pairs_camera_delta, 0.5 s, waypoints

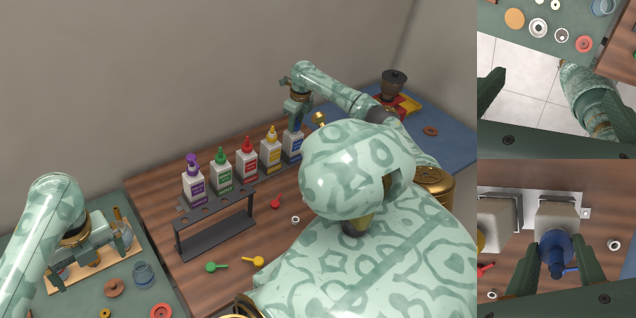R 197 -117 1294, -1 70 71, 67 -52 53, 36. L -285 210 722, -1 71 71, 79 -42 44, 110. Base. Camera 993, 2 -71 -71

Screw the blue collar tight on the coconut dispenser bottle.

R: position x=+0 y=+1 z=+1 rotation rx=-1.2 ry=+43.4 rz=+44.5 grip=-6 | L: position x=+0 y=+0 z=+0 | base forward=+0 left=+0 turn_left=+0.0
